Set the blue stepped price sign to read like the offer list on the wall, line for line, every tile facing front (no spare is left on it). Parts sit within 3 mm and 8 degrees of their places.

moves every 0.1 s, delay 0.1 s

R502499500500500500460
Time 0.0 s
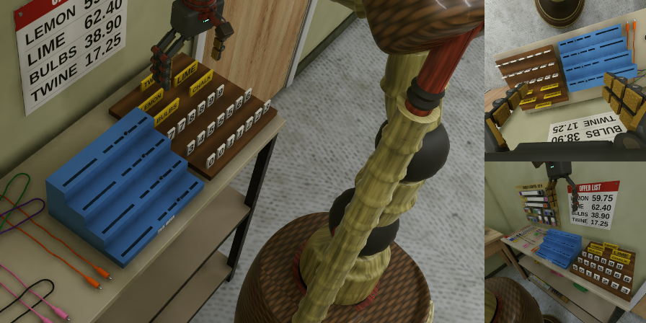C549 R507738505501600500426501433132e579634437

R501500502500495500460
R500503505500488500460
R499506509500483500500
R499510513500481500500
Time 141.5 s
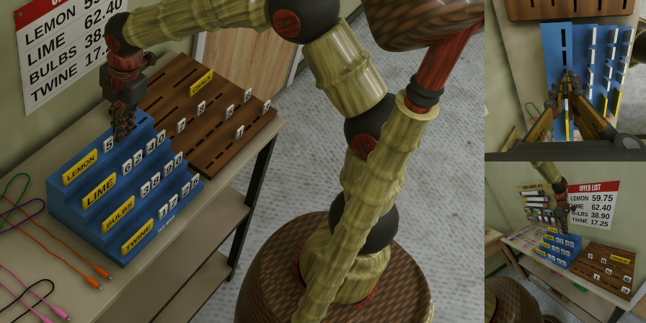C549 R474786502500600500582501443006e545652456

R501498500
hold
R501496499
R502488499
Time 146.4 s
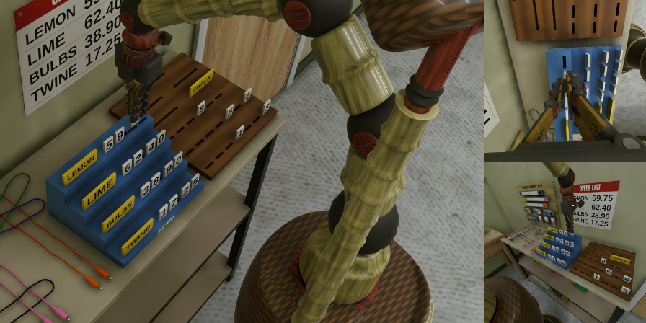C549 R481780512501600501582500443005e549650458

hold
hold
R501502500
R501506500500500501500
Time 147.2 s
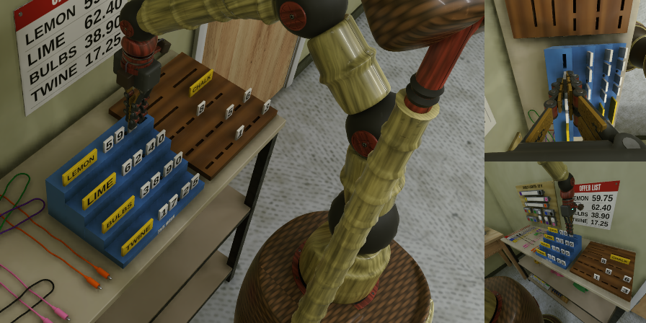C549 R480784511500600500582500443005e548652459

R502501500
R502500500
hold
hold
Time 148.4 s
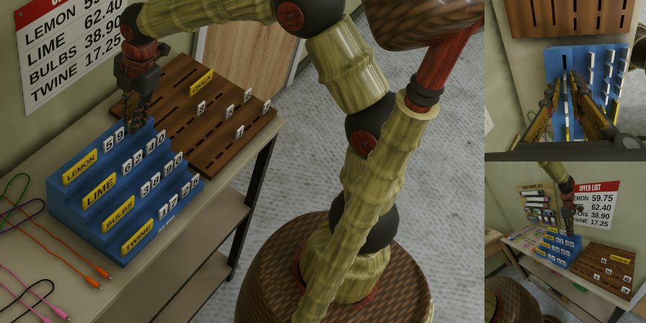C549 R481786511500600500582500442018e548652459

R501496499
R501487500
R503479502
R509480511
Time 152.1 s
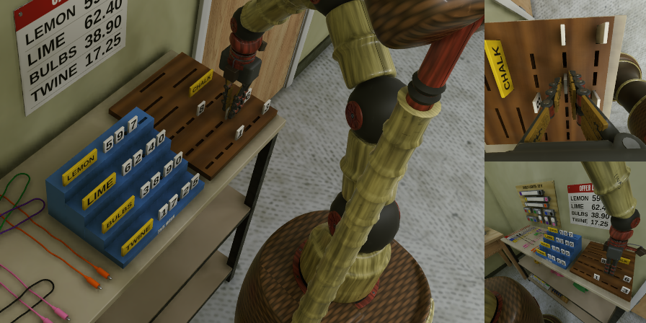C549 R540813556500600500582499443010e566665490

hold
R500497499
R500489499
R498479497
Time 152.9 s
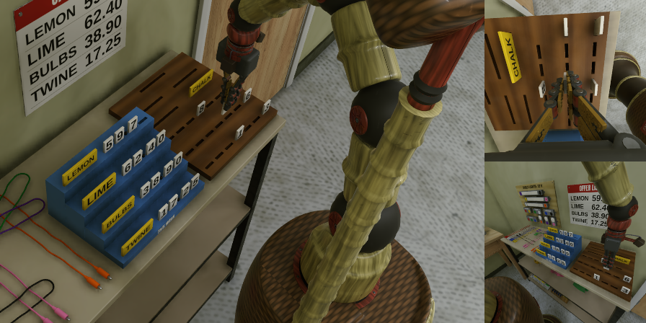C549 R536802552500600500582500443005e566659483

R458469472
R457471471
R457474469
R456476469
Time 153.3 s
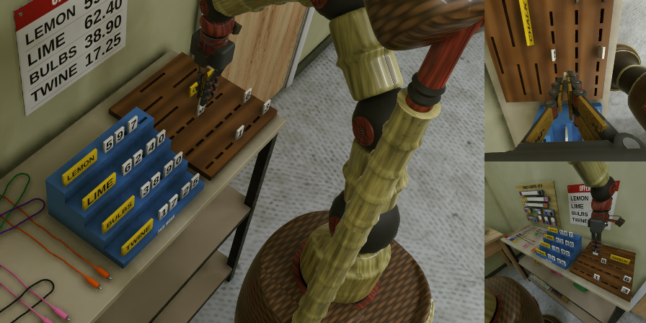C549 R519790541501600501582499443005e562653472

R455479468
R455482468
R458487470
R462491474
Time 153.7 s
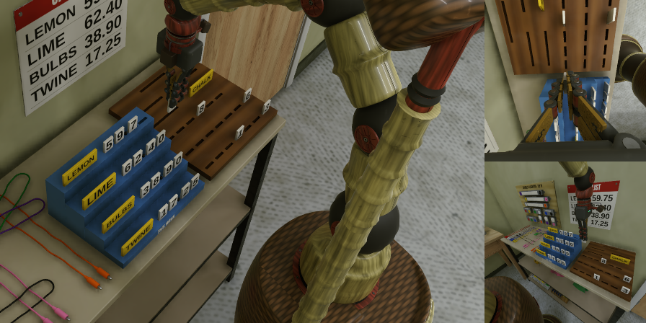C549 R500781528501600501582499442005e557650464

R471497480
R481501486
R492501493
hold
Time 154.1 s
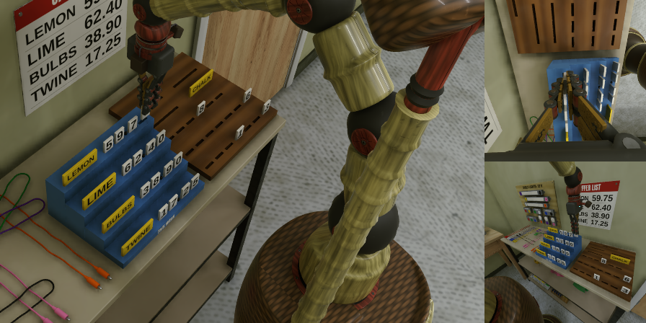C549 R486780519501600500582499443005e551651461

R502498500500500501500
hold
R501499500
R501502500
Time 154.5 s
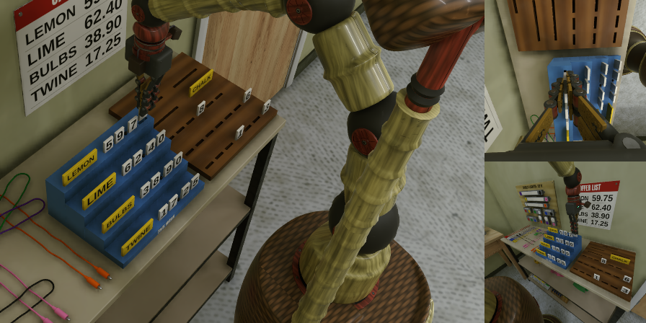C549 R486780519500600500582500443005e551651461

R501506500
R501510500
R501511500
R502509500
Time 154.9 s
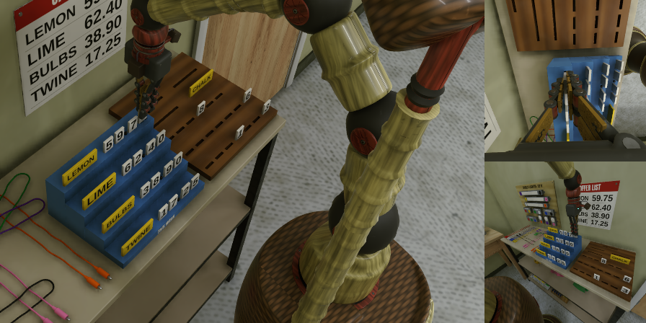C549 R486783519501600500582500443005e550652462

R501507499
hold
hold
R501500500499500500512
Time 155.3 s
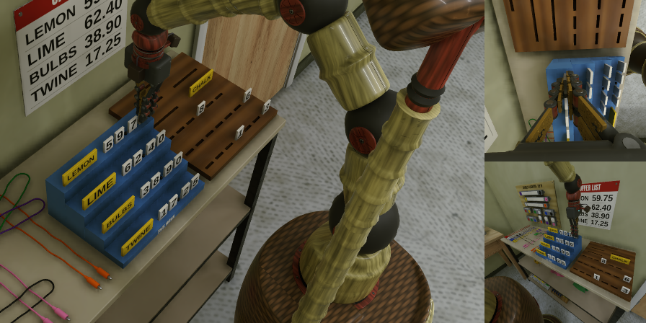C549 R486786519501600500582500443005e549653462

hold
R501499499500500500500
hold
R502497500
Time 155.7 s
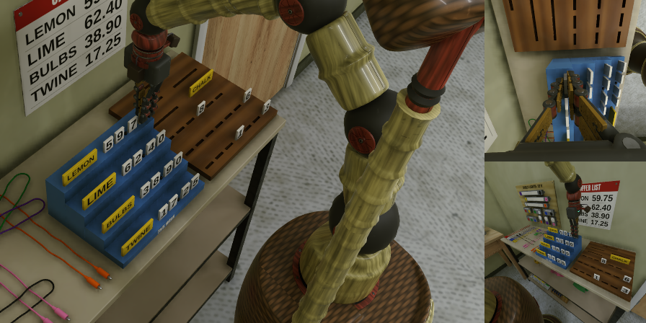C549 R486786519501600500582499443011e549653463

hold
R502497500
R502490500
R502480499500500500540
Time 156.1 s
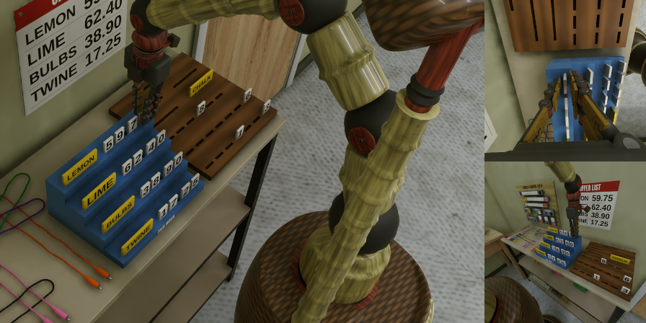C549 R486786519501600500582499443018e549653463

R505474496500500500540
R509474491500500500540
R518477483500500500540
R527480475500500500540
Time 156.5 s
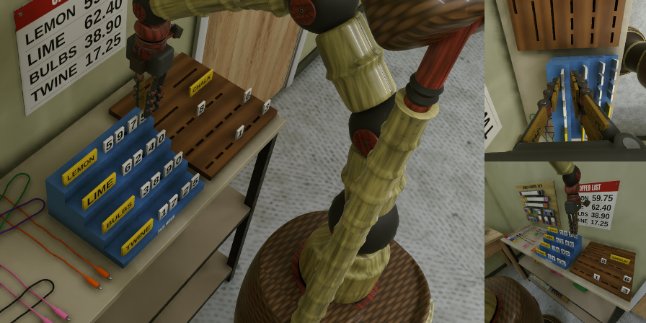C549 R487777517501600500582500443024e553649459

R535482468500500500540
R539484463499500500540
R542487460499500500540
R542489460499500499540
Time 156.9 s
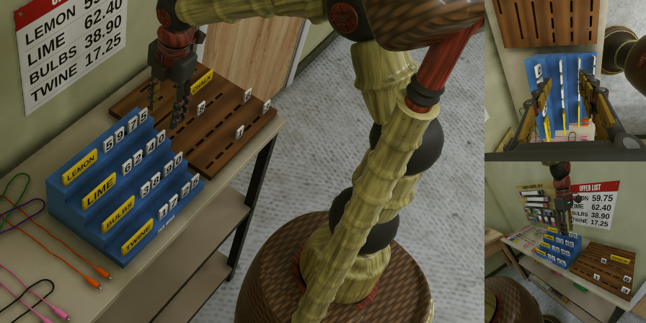C549 R500770505500600501582500443057e567641447

R543491460499500499540
R542492461499500499540
R540493464499500499540
R536494468499500499540
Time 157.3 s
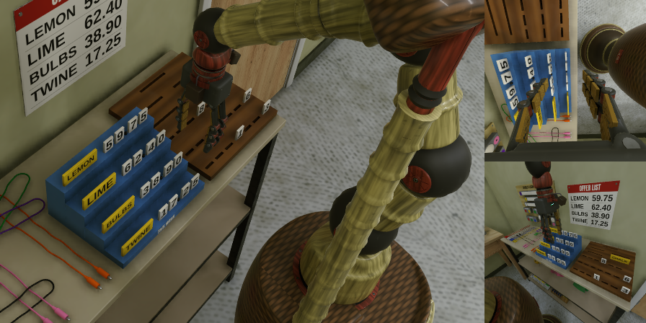C549 R517766488500600501582500443071e584637432

R527496476499500499540
R518498484499500499540
R509499492499500499536
R504499498
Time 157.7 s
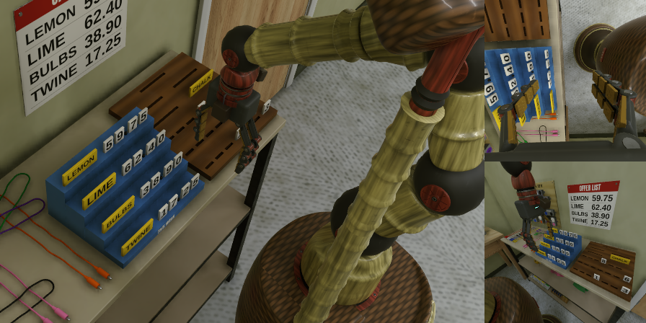C549 R529765477500600501582500443105e595636422

R502498500
hold
hold
hold
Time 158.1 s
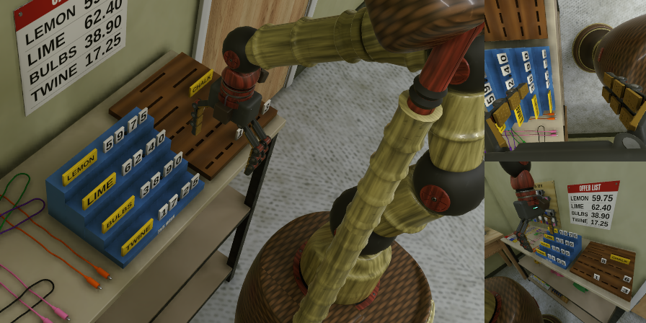C549 R529765477501600500582499443132e596636422

R502499500
R503499500
hold
hold
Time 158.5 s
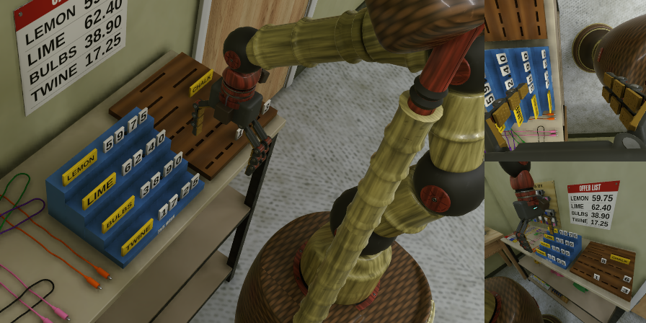C549 R530765477501600500582499443132e596636421

hold
hold
hold
hold
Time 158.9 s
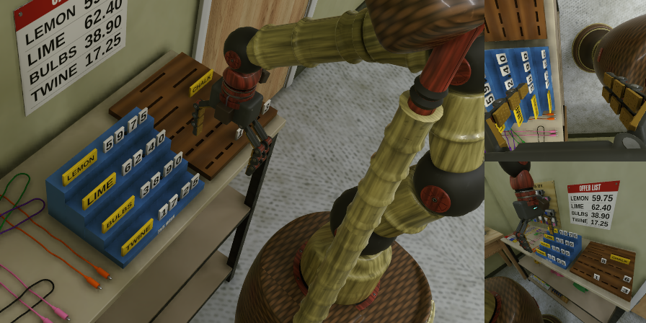C549 R530765477501600500582499443132e596636421

hold
hold
hold
hold
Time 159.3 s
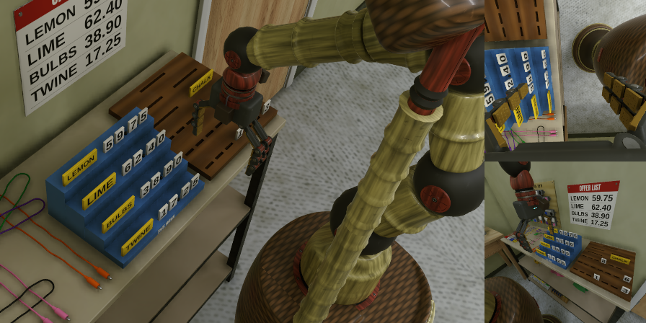C549 R530765477501600500582499443132e596636421

done
